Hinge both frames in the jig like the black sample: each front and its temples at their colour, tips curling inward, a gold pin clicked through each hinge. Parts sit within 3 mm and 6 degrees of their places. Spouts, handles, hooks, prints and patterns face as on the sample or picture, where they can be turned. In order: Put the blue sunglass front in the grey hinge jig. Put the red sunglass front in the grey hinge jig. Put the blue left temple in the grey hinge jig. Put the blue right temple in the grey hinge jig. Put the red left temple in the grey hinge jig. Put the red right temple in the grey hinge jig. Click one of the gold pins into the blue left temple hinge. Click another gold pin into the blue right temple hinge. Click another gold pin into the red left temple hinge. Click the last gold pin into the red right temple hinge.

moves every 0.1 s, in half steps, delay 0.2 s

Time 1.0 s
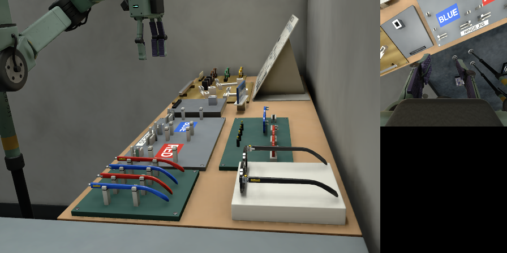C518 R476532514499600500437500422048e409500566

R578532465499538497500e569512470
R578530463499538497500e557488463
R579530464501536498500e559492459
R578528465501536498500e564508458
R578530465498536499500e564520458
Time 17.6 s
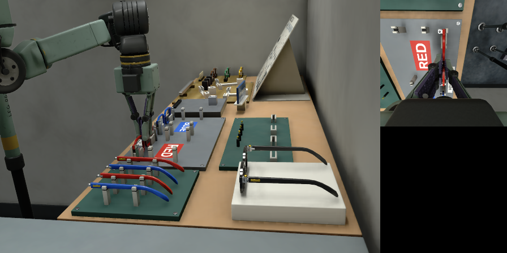C518 R469567456500600500402500520007e447512543

R500500500
hold
R500492500500494500500
R500478500503480499500
R499468497504470500500
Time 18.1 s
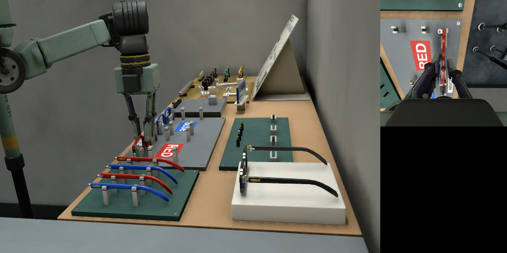C518 R469567456500600500402500519016e447512543

R499468493504466500500
R501474485504464500500e505464478
R501482478504464500500e510464469
R500490470504464500500e513468464
R500498463504464500500
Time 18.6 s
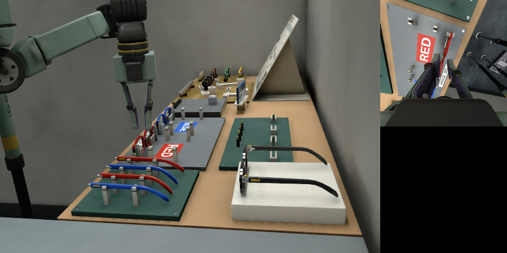C518 R469560454500600504400500491016e447505540

R500500459506462501500
R500500459505464503500
R500502459504464502500
R500502459504464502500e527512460
R500502459504464502500e528518458
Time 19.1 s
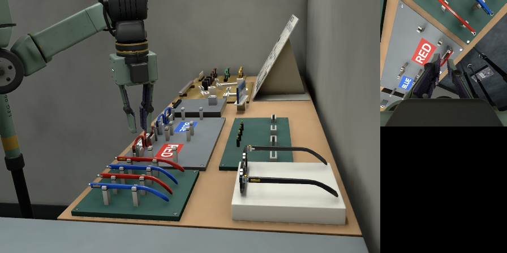C518 R469559442496600508411500455016e453498526

R500502459504464502500
R499500461504464502500
R497500460503464504500
R500502459503464504500
R500502459503464504500
